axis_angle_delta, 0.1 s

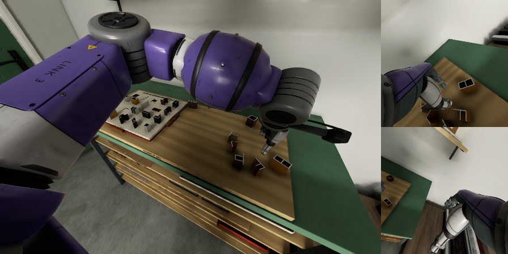R 369 -340 365, 0 0 -100, 97 -26 0, 96, tips 15 -12 123, 21 106 124, 4 106 125, -13 107 122. L 519 -51 101, 0 1 -100, -98 22 0, 18, tips 15 -24 125, 15 -70 126, 7 -43 75, -10 -40 66. Base. Head 27 40. Camera 183 39 392, 68 35 -64, 45 -89 0

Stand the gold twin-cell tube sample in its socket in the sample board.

right position: 0.0 0.0 0.0
left position: 0.1 -4.7 -0.9; rotation: -0.05 0.00 -1.00 11.4; gripper: 1.8; thumb: 0.0 0.1 0.0; index: 0.0 0.0 0.0; middle: 0.0 0.0 0.0; ring: 0.0 0.0 0.0
base: 0.0 0.0 0.0
head: 0.0 -0.1
